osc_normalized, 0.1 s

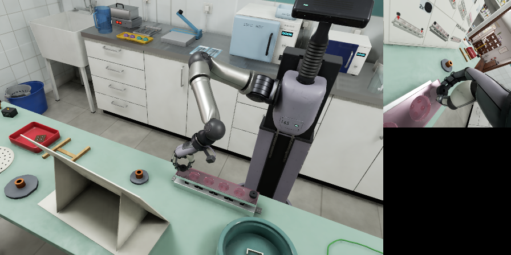R 471 -310 79, -1 1 -100, 31 -95 -1, 18, tips 11 23 104, 20 54 105, 5 54 104, -8 34 50. Base. Camera 1070 -37 765, -73 -31 -61, -42 91 5

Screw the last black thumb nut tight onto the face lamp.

[0.000, 0.000, 0.000, -0.001, -0.002, -0.331, 0.91, 0.004, 0.007, 0.001, 0.000, 0.000, 0.000, 0.000, 0.000, 0.000, 0.000, 0.003, -0.006, 0.000, 0.000, 0.000]
